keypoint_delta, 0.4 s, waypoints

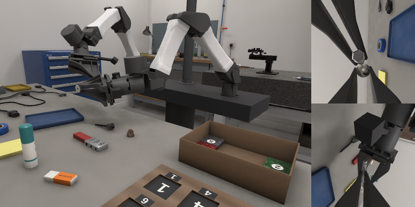R -207 123 745, 30 54 -78, 30 -83 -46, 5. L -239 143 673, -94 12 -31, 4 97 24, 21. Camera 1067, 1 28 96, 100 -2 0

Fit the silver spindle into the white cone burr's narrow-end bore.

R492496492519497507518504512 L505500500496488511497507516
